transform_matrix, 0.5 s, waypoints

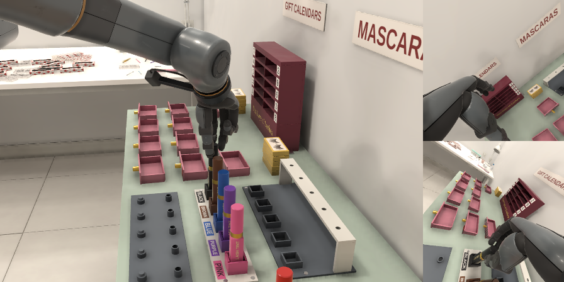R 537 -168 114, 0 0 -100, 42 91 -1, 21, tips 17 28 124, 25 66 125, 6 66 125, -13 40 67. L 543 113 390, 0 0 -100, -100 0 0, 96, tips 17 13 122, 29 -106 123, 6 -107 125, -18 -107 121. Base. Camera 442 -925 448, 11 91 -39, 99 -12 0
right matrix: -0.907 0.420 -0.003 0.537 0.420 0.907 -0.005 -0.168 0.001 -0.006 -1.000 0.114; gripper: 0.021; thumb: 0.017 0.028 0.124; index: 0.025 0.066 0.125; middle: 0.006 0.066 0.125; ring: -0.013 0.040 0.067
left matrix: 0.000 -1.000 0.000 0.543 -1.000 0.000 0.000 0.113 0.000 0.000 -1.000 0.390; gripper: 0.096; thumb: 0.017 0.013 0.122; index: 0.029 -0.106 0.123; middle: 0.006 -0.107 0.125; ring: -0.018 -0.107 0.121
base: 0.000 0.000 0.000

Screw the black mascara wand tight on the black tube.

right matrix: -0.901 -0.434 -0.001 0.537 -0.434 0.901 -0.006 -0.168 0.003 -0.005 -1.000 0.115; index: 0.026 0.066 0.125; ring: -0.013 0.040 0.066
